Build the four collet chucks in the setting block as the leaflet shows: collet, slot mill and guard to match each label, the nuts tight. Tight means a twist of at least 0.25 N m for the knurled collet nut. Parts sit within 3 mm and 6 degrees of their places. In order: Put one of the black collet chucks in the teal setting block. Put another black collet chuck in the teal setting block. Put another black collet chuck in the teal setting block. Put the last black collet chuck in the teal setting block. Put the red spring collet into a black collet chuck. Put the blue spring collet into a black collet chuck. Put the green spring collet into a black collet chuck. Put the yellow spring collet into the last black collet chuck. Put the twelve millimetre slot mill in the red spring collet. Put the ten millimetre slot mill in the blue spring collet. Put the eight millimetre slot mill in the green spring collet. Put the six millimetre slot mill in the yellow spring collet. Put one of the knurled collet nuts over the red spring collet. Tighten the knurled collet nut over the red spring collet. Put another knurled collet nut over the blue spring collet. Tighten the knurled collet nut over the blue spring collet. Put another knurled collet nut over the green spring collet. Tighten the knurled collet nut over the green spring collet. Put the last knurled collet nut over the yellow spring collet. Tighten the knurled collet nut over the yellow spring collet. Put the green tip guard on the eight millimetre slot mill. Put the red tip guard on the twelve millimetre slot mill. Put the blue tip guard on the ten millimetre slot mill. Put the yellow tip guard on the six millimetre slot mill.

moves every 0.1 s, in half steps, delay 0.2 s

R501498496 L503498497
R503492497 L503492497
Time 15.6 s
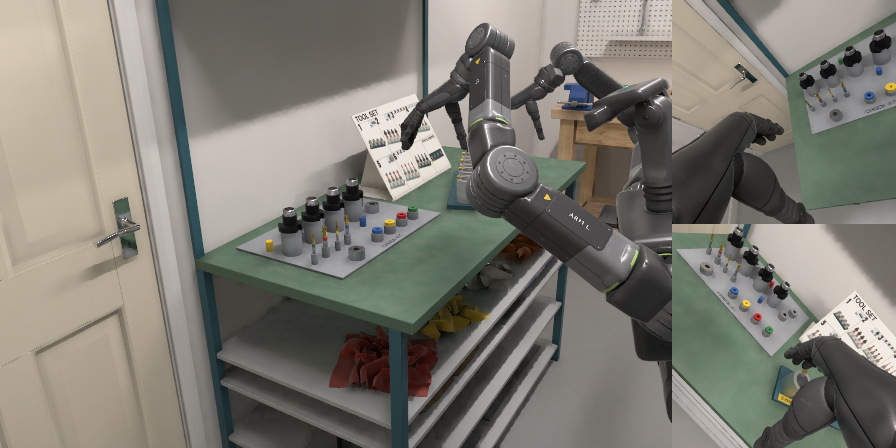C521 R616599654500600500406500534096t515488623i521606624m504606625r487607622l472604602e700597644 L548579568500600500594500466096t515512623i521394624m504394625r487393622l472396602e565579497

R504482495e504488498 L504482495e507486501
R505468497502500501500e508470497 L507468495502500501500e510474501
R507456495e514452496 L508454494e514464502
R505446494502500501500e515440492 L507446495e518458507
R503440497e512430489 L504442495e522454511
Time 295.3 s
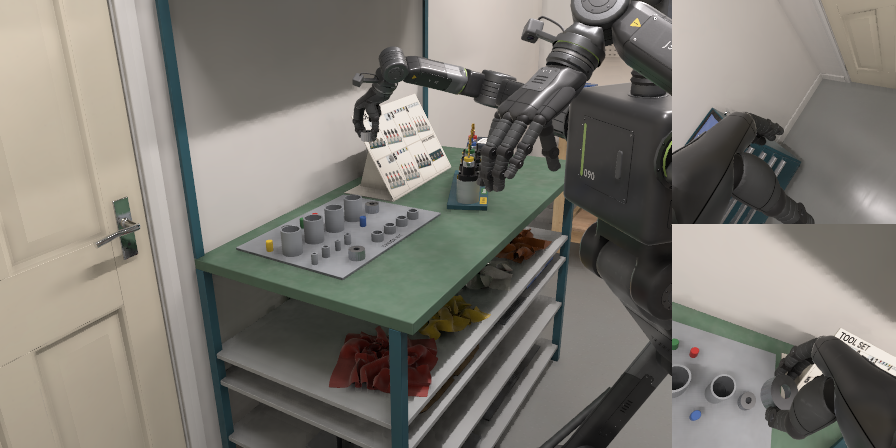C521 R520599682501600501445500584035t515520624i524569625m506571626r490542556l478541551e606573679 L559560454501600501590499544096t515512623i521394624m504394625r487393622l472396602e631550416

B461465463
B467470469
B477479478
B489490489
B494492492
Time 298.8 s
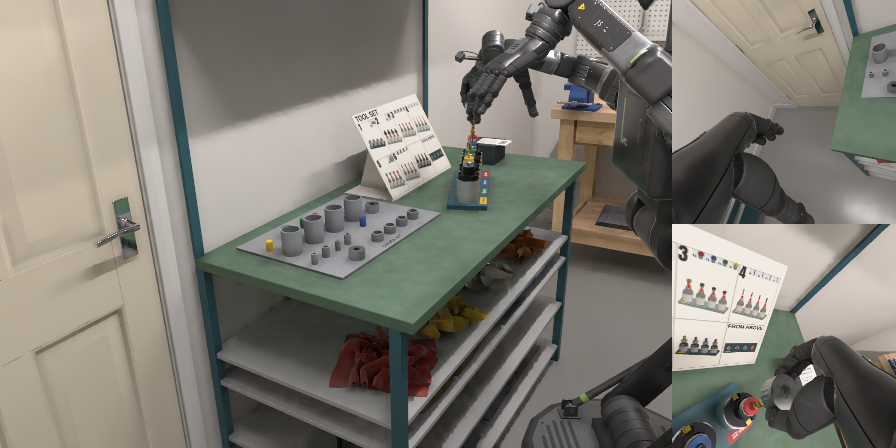C521 R607599765500600500474500597035t515520624i524569625m506571626r490542556l478541551e690573735 L574559537500600500599500514096t515512623i521394624m504394625r487393622l472396602e629550478

hold
R501498497500498500500
R503504498500486500500
R503510498500472500500
R505514497500464500500
R505512497500462500500
R503510498501462502500
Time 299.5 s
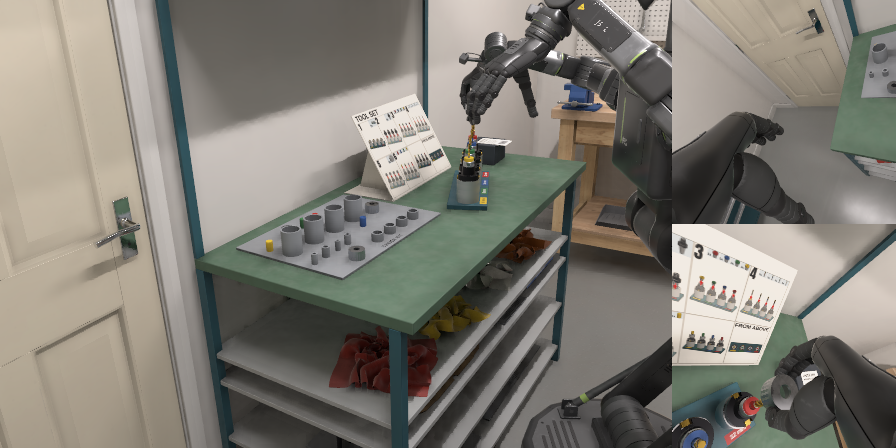C521 R608601765500600500459501591035t515520624i524569625m506571626r490542556l478541551e694575735 L574559537500600500599500514096t515512623i521394624m504394625r487393622l472396602e629550478

R503510498501462502500
R502512496500462500500
R502512496500462500500
R503512498500464500500
R505512497501464502500
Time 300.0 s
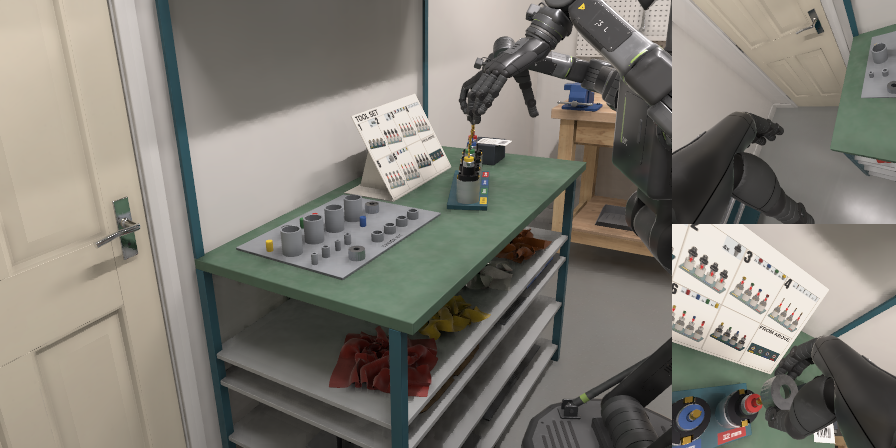C521 R609605765500600500434500575035t515520624i524569625m506571626r490542556l478541551e699577734 L574559537500600500599500514096t515512623i521394624m504394625r487393622l472396602e629550478

R503512498500474500500
R503512498500486500500
R501508497500494500500
hold
hold
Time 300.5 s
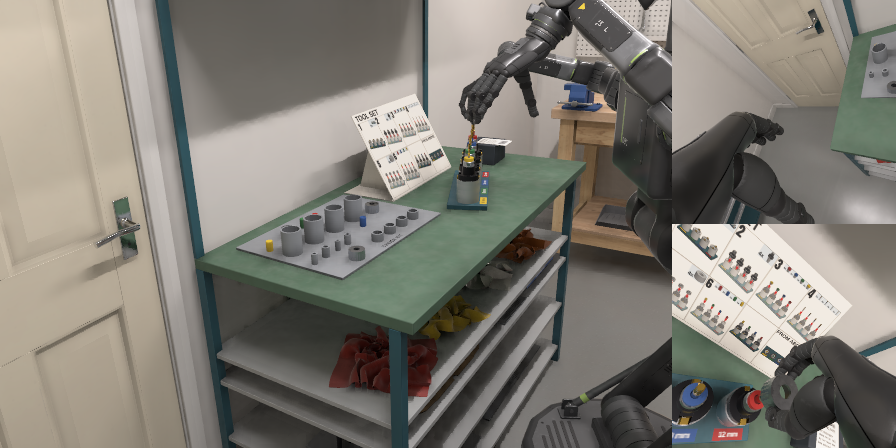C521 R610608765500600500419500559035t515520624i524569625m506571626r490542556l478541551e703578733 L574559537500600500599500514096t515512623i521394624m504394625r487393622l472396602e629550478

hold
R497504499
R496516500
R496532500
R497542499
R499550498e507510496
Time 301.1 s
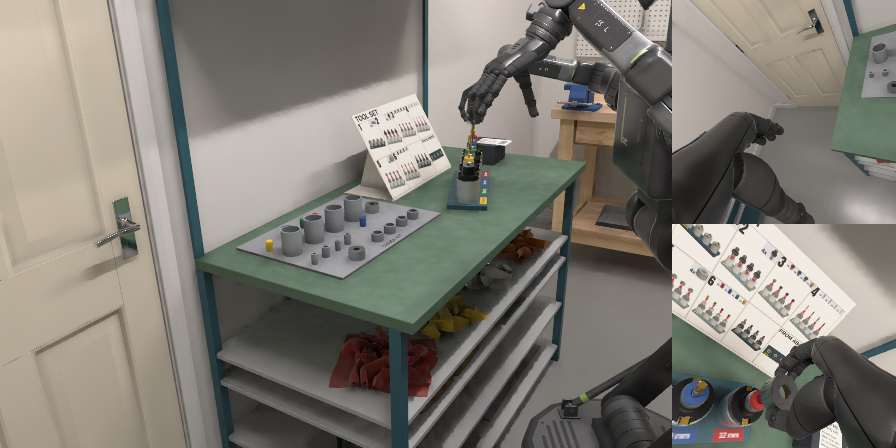C521 R609611766500600500419500558035t515520624i524569625m506571626r490542556l478541551e704578733 L574559537500600500599500514096t515512623i521394624m504394625r487393622l472396602e629550478

R499550498
R499538498
R501526497
R500516496
R498512497
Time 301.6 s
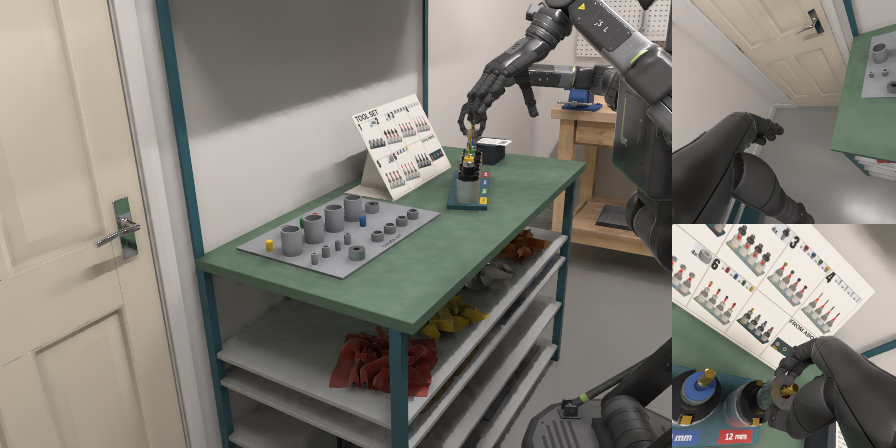C521 R609623766500600500419500558035t515520624i524569625m506571626r490542556l478541551e705579733 L574559537500600500599500514096t515512623i521394624m504394625r487393622l472396602e629550478

hold
hold
hold
R499498498500518500500
R499498498500538500500
R499500498500568500500
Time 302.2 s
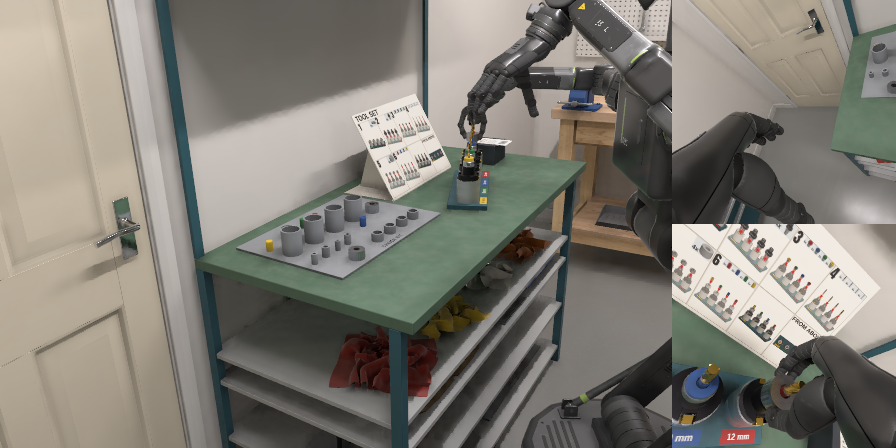C521 R609625766500600500419500558034t515520624i524569625m506570626r490542556l478541551e705579733 L574559537500600500599500514096t515512623i521394624m504394625r487393622l472396602e629550478

R499500498500590500500
R499500498500608500500
R499500498500616500500
R501500497501620497500
R501498497501620497500e387474500
